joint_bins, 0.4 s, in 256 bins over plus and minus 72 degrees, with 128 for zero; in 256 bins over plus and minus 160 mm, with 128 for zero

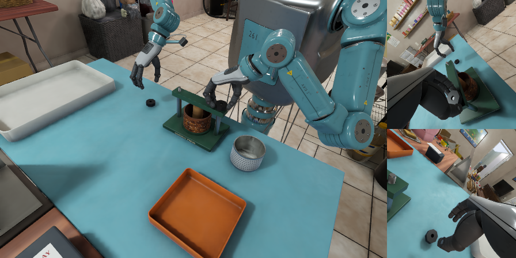R joints 107 48 -114 119 44 -59 81, 521 -177 108, 0 0 -100, 99 14 0, 52, tips 15 13 124, 21 80 126, 4 81 125. L joints 43 31 -31 130 56 -94 2, 421 104 148, 0 0 -100, -53 85 0, 30, tips 15 -24 124, 22 -69 125, 4 -69 125. Torso joints 230. Base. Camera 806 447 517, -46 -56 -69, -80 59 6

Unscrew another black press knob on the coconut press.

142 131 134 132 147 121 119 139 128 128 128 128 128 128 128 128 128 127 114 113 140 75 98 187 39 129 125 126 128 130 127 128 129 128 128 128 128 128
